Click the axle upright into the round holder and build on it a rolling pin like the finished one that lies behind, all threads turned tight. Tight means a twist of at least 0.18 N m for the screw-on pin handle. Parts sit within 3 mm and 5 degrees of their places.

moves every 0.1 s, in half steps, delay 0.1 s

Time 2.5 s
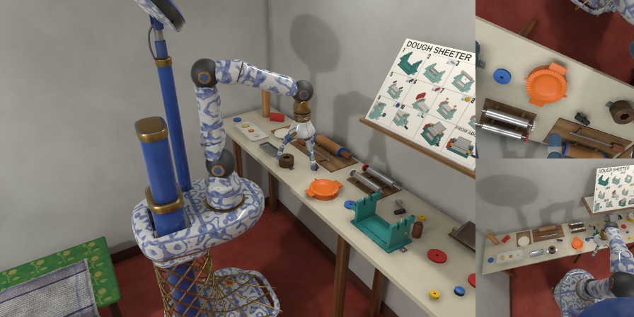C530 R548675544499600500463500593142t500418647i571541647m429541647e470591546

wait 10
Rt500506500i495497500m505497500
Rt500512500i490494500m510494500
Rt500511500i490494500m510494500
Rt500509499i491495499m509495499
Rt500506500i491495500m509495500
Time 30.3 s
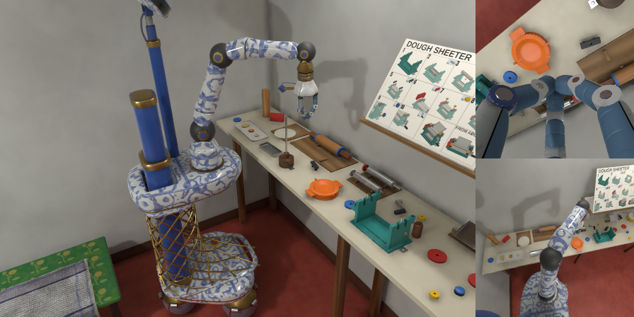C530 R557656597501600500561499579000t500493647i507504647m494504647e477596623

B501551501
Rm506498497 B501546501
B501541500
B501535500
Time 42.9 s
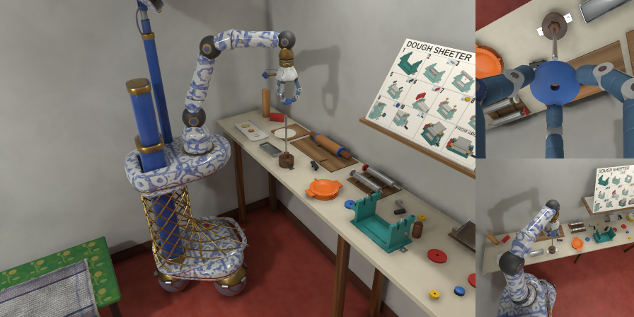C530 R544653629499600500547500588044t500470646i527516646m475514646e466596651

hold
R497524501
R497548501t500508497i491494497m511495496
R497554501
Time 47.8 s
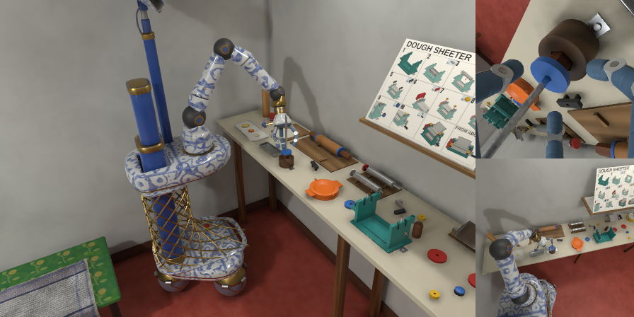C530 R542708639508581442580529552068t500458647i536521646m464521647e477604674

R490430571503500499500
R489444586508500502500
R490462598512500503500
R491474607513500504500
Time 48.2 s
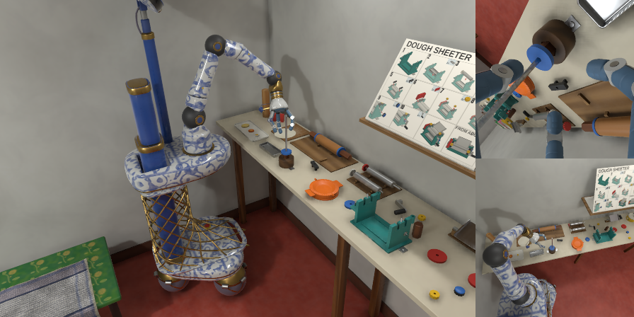C530 R540697656508584446580527554068t500458647i536521646m463521647e469600674

R490480608516500503500
R490482608516498503500
R490482608516498503500
R490482608516498503500
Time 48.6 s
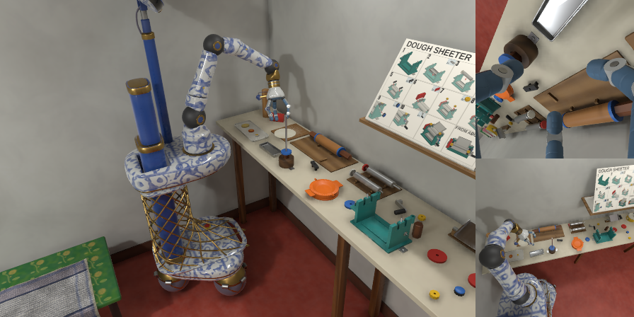C530 R538693680506590456579523557068t500458647i536521646m463521647e467600677

R491482607516498503500
R490482608516498503500
R490484608516498503500
R491484607516498503500
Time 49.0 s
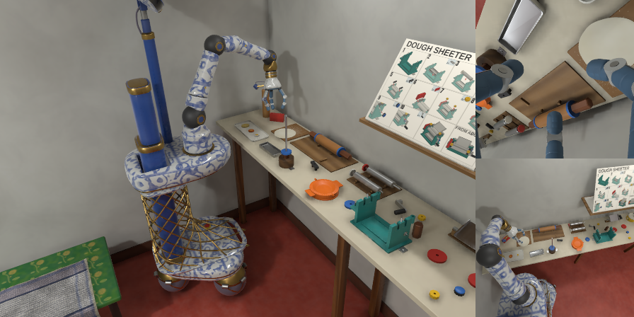C530 R535689704505594466577518561068t500458647i536521646m463521647e468603682

R489484606516498503500
R489484606517498502500
R490484608517498502500
R490484608516498503500
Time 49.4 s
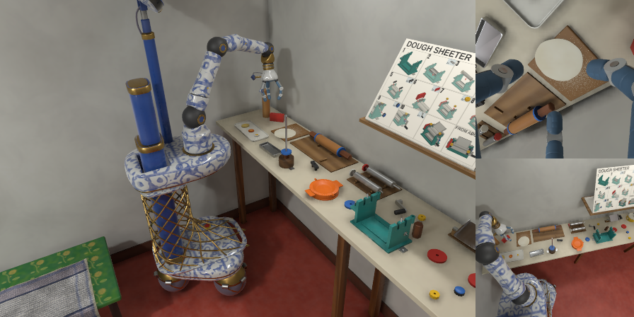C530 R533686728503597478576512563068t500458647i536521646m463521647e471607689

R491486607516498503500
R491486607517498502500
R491486607519498502500
R489494606519498502500
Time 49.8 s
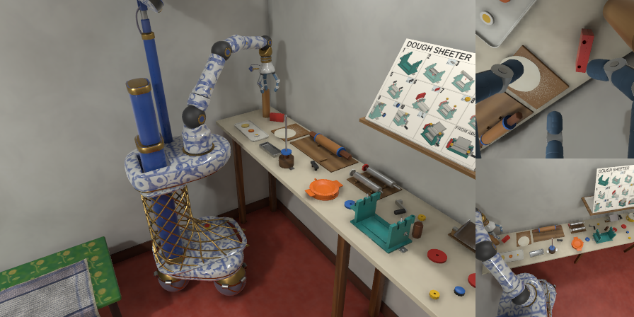C530 R530683752501599490575506566068t500458647i536521646m463521647e475615698

R492502598517498502500
R494510581513500502500
R495516560511500501500
R498512532
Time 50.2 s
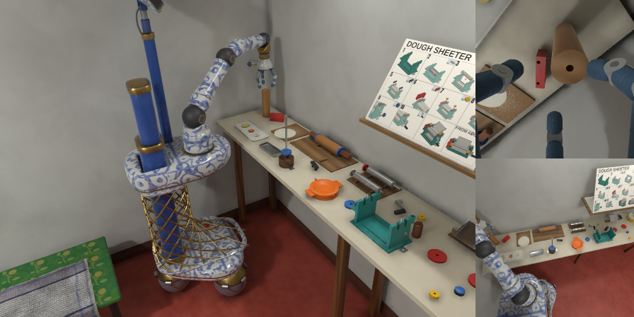C530 R528685771500600499575501566068t500458647i536521646m463521647e478625707

R500504509
hold
hold
R503524499t500503500i498499500m503498500
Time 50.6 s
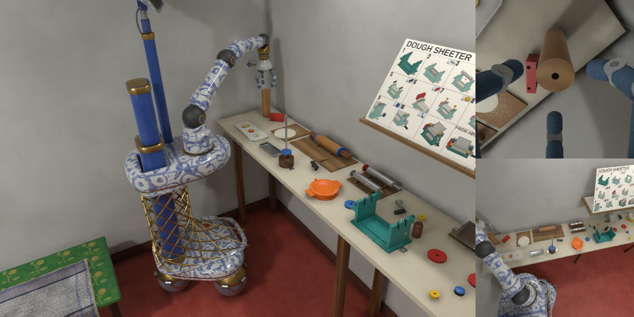C530 R528685772500600500575500566068t500458647i536521646m463521647e478626707

R504550500t500505500i496497500m505497500
R504562502
R500562500m504498499
R500556500t500509498i489494497m512493496
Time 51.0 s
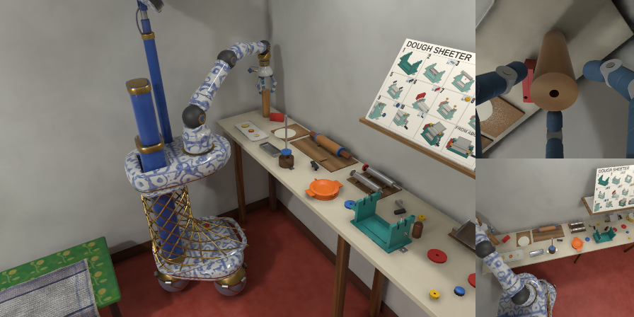C530 R529698772500600500575500566059t500463647i533519647m468518647e479627708

R501546498t500501500i499499500m501500500
R501526498m498502501
Rt500496501
hold
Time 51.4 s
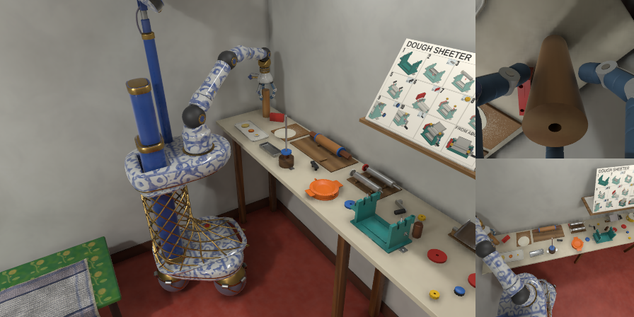C530 R529704772500600500575500566056t500464647i532518646m469518647e479628708

hold
R500500500t500503500i497499500m503498500
R500502500t500505500i496498500m504497500
Rt500505500i496498500m504497500
R500502500t500505500i496498500m505497500
Rt500505500i496498500m505497500
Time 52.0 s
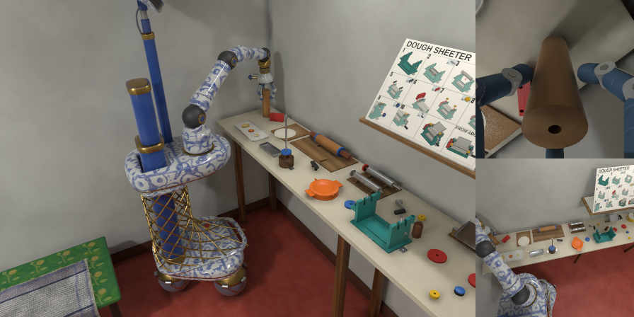C530 R529704772500600500575500566047t500469647i528516646m473516647e479628708

Rt500505500i496498500m505497500
Rt500499500i496498500m500500499
Rt500503499i497499499m504498498
R500496500t500508497i491495497m510494496
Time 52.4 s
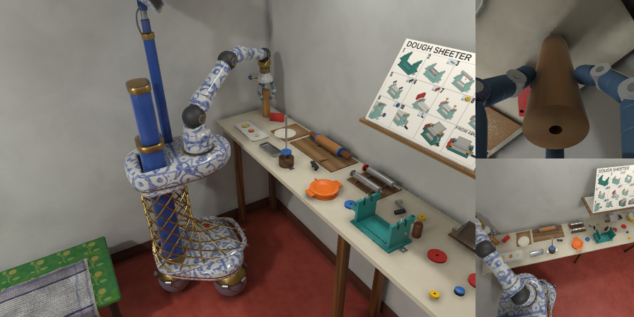C530 R529704772500600500575500566042t500471647i525514647m475515647e479628708

R498476499t500513495i486492494m517490493
R499452497t500514495i484491493m518489492
R501426494
R503408484i484491493
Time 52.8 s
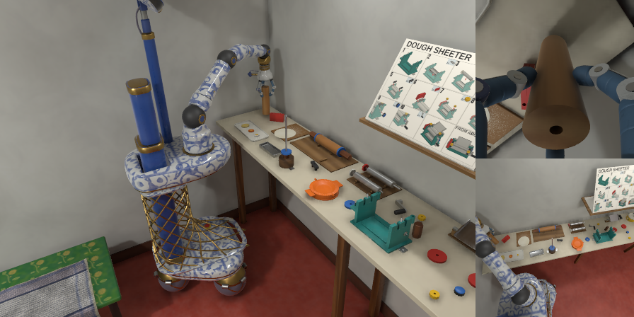C530 R529695771500600500575500566039t500473646i524514646m476514646e479626707

R505414453
R508430424
R509446404
R510456398
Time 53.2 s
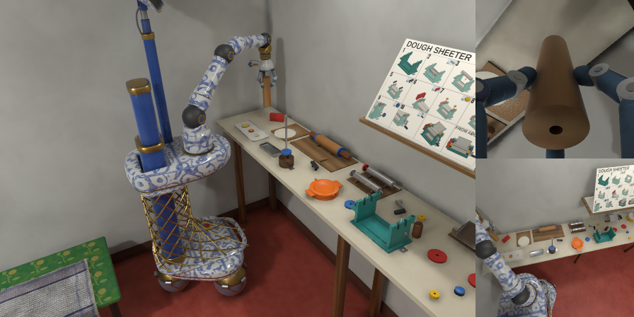C530 R531680757500600501575499566039t500473646i524514646m476514646e475614696

R510458396
R512458397
R512458397
R510460396
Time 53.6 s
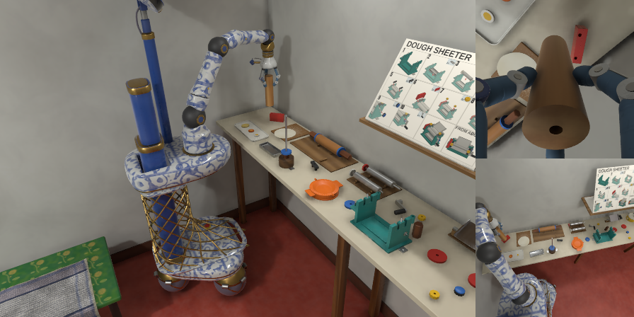C530 R533671734500600501575499566039t500473646i524514646m476514646e470603682

R510460396
R512458397m516488493
R512458397
R512460397
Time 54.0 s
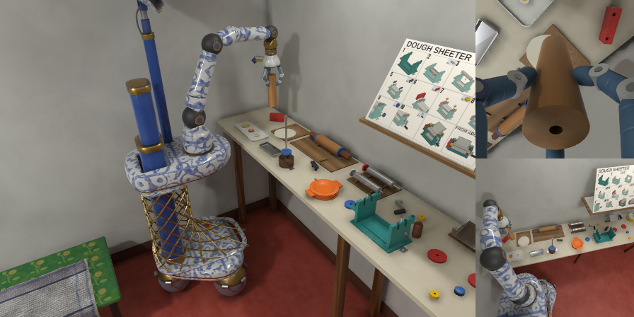C530 R535662712500600501575499566039t500473646i524514646m476514646e465597670

R510460396
R510458396
R512458397
R512460397
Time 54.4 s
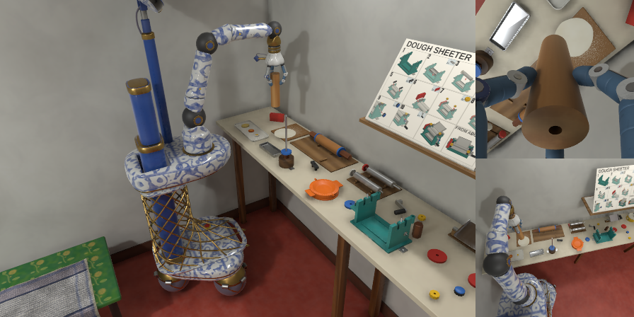C530 R538652686500600501575499566039t500473646i524514646m476514647e461595663

R512460397
R511458399
R512460397
R512462397
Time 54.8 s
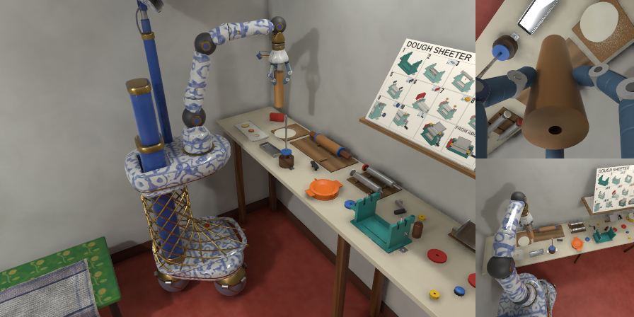C530 R540644666500600501575500566039t500473646i524514646m476514647e460594658

R511460399498500499500
R511462403
R508468419
R506478441
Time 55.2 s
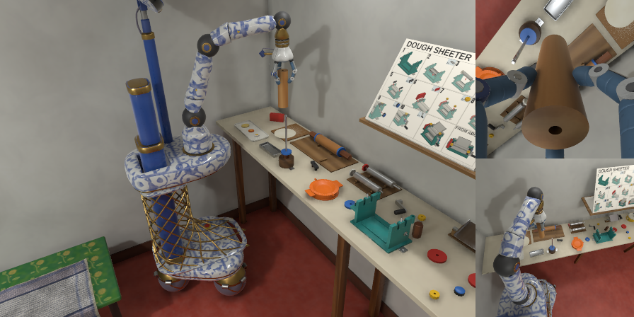C530 R543636646500600501575499566039t500473646i524514646m476514647e465595654

R504488469
R501496489
R500498500
hold
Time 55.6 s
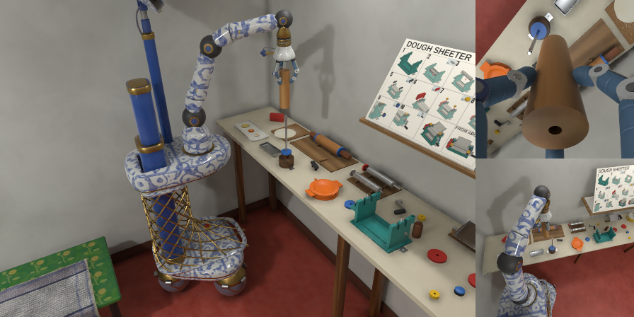C530 R543635642500600500575500566039t500473646i524514646m476514647e466596653

R499500497
R500502478
R499504457
R499506448
R499506453
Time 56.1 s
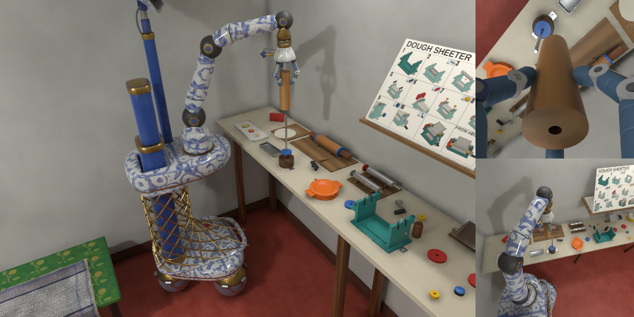C530 R543636635500600501575500566039t500473646i524514646m476514647e467596652

R501508467
R500510482
R501512494
R501512498498502499500
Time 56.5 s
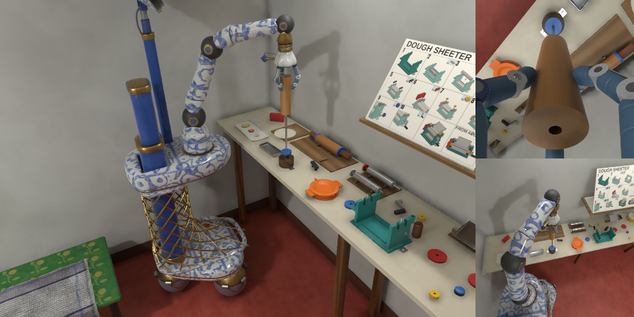C530 R543638629500600501575500566039t500473646i524514646m476514647e467596650

R500510500498516499500
R500506500500530500500
R498506499500536500500
R498506499500536500500
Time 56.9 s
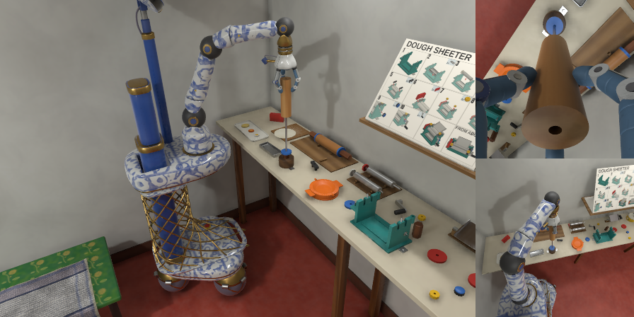C530 R543641629500600500584500554039t500473646i524514646m476514647e467596651

R498504499500536500500
R500504500500534500500
R502504501502520501500
hold
